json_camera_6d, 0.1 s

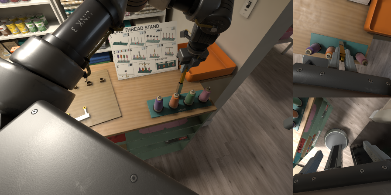R 346 76 260, 0 58 81, 87 40 -28, 110. L 178 -131 633, -6 41 91, 97 -18 14, 13. Base. Head 29 54. Camera 1524, 0 -58 -81
{"right": {"position": [0.346, 0.076, 0.260], "rotation": [0.489, -0.708, 0.509, 0.872, 0.398, -0.285], "gripper": 0.110}, "left": {"position": [0.178, -0.131, 0.633], "rotation": [-0.223, -0.896, 0.385, 0.973, -0.182, 0.140], "gripper": 0.013}, "base": [0.000, 0.000, 0.000], "head": [0.511, 0.947]}

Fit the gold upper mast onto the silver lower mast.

{"right": {"position": [0.346, 0.076, 0.260], "rotation": [0.489, -0.709, 0.508, 0.872, 0.397, -0.285], "gripper": 0.110}, "left": {"position": [0.178, -0.129, 0.636], "rotation": [-0.223, -0.896, 0.385, 0.973, -0.182, 0.140], "gripper": 0.000}, "base": [0.000, 0.000, 0.000], "head": [0.511, 0.946]}
